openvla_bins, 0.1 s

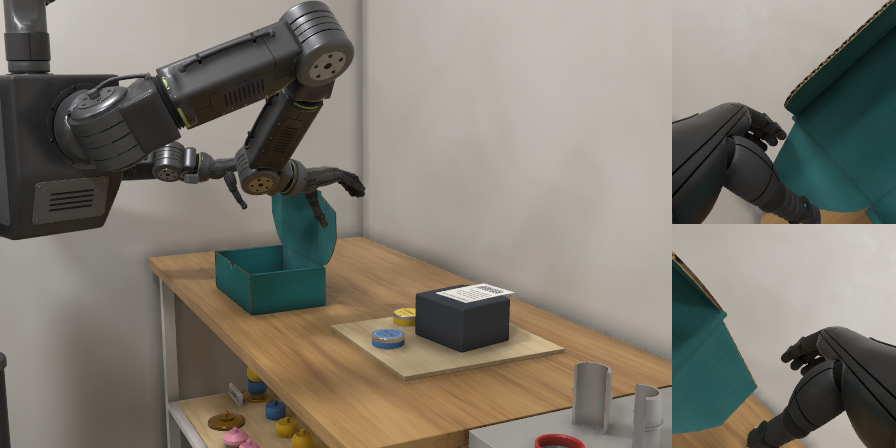R 5 -32 1551, 48 73 49, 65 -67 36, 73, tips 13 -3 105, 18 82 106, 3 82 106, -11 82 102, -23 82 89. L -173 -72 1830, 61 71 34, -73 68 -11, 72, tips 13 3 105, 17 -81 106, 3 -82 105, -10 -82 102, -23 -81 89. Base. Camera 464, -1 -98 -18

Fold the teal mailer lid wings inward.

134 128 132 130 130 127 230 128 128 128 128 128 128 128 128 128 128 128 128 128 128 128 141 126 140 126 128 129 226 128 128 128 129 127 128 128 128 128 128 128 128 128 128 128 128 128 128
